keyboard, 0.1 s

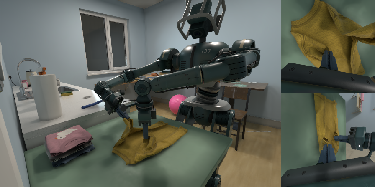R -82 256 606, 63 63 -46, 52 -77 -36, 3. L 7 299 518, 0 100 5, 4 -5 100, 3. Base. Camera 1182, -1 23 97, 100 5 0

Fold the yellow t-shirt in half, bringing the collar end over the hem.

R> z2 L> r6 s2 i1 q2 z3
